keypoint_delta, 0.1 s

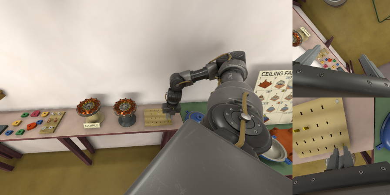R 155 623 467, 0 100 0, 100 0 6, 14. L -555 192 110, 0 100 0, -69 0 -72, 110. Base. Head -46 43. Camera 691, 0 68 73, 100 0 0

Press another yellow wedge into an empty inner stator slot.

R506519499500500501500500501 L499501500500500499500500499 B500500500
